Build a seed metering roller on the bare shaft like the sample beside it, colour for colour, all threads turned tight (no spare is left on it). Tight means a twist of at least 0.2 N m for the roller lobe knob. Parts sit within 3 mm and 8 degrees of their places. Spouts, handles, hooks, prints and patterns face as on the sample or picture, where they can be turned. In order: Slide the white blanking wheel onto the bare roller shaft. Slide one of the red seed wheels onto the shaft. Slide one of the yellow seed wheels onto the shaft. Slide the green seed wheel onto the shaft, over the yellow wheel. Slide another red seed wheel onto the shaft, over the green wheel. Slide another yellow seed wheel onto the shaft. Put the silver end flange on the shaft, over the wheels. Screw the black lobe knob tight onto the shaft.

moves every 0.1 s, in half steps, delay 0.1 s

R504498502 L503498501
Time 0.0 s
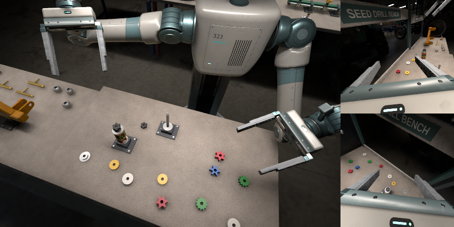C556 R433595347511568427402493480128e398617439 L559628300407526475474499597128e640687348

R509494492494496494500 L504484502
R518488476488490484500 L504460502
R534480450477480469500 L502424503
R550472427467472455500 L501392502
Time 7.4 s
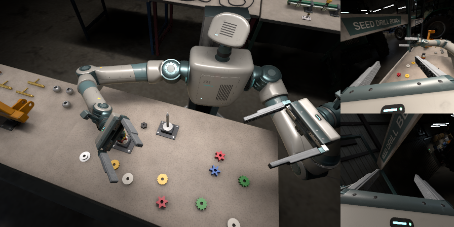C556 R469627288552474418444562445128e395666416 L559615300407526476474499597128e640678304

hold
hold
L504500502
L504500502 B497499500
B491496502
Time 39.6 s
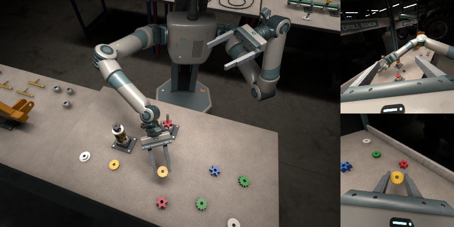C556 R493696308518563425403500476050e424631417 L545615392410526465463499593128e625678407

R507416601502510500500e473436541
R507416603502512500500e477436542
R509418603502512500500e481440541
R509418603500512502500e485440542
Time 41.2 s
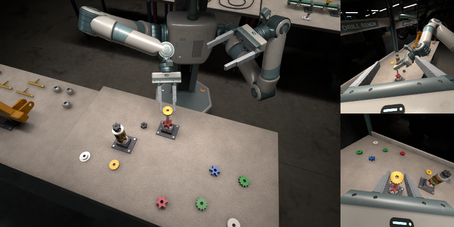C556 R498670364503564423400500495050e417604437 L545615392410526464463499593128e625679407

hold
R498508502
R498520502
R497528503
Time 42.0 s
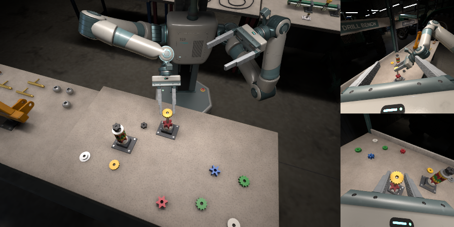C556 R497676364504564423400500495050e416607435 L545615392410526464463499593128e625679407

R500534502e502518483
R500548502e502528475
R500566502e505542466
R500570502e505544466
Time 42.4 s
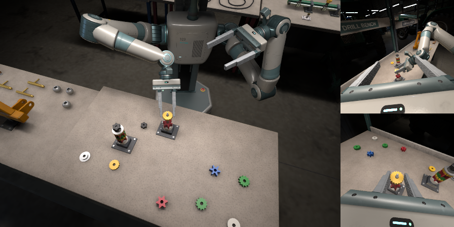C556 R498684364504564423400500495050e417611431 L545615392410526464463499593128e625679407

R500566502e505542468
R500550502e505532476
R500534500e502524483
R500520500e501518487
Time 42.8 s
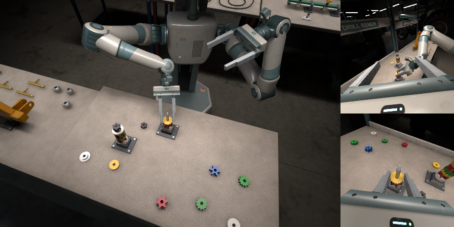C556 R498693364504564423400500495050e418617427 L545615392410526464463499593128e625679407

R500510500500498500521e501510494
hold
hold
hold
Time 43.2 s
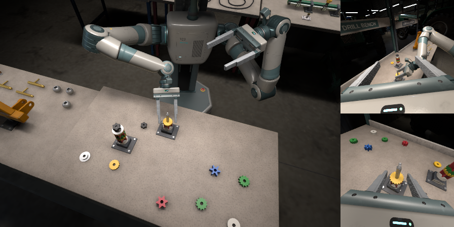C556 R497695364504564423400500495071e418618427 L545615392410526464463499593128e625679407

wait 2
R501488522
R504474542
R523460554498498500500e514468509
R546454549498496498500e537460500
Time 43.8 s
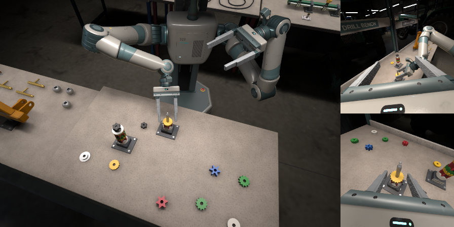C556 R498693368504564423400500495071e418615428 L545615392410526465463499593128e625679407

R585474530496488499500e562474475
R613502509493480497500e579500451
R634526492491472498500e590524436
R637532479491470498500e588536437
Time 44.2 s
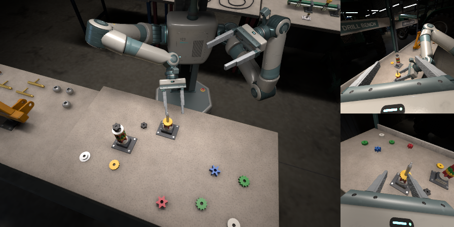C556 R512690372511562422401501487071e430613422 L545615392410526464463499593128e625678407

R628528458491474498500e579542443
R619522436493476497500e571542451
R608518416493480495500e566540458
R599516405493482497500
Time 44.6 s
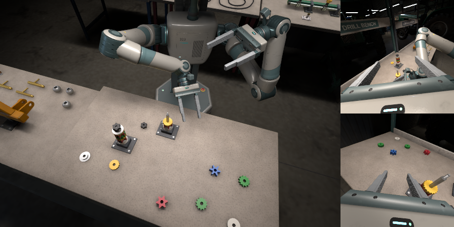C556 R534695364523559422404501472071e443619413 L545615392410526464463499593128e625678407

R594512398493484497500
R591510395495486497500e558542468
R588508393495486497500e565540471
R586508392495488497500e570538474
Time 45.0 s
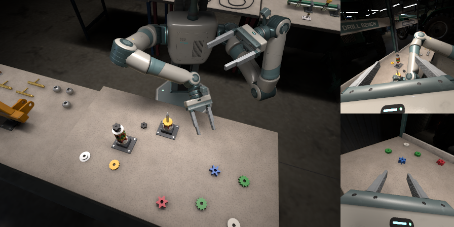C556 R550698347530556423407501464071e454625408 L545615392410526464463499593128e625678407

R584508390493488497500e574540475
R583508389493488497500e577544476
R581506387493486497500e581544479
R579506387495486497500
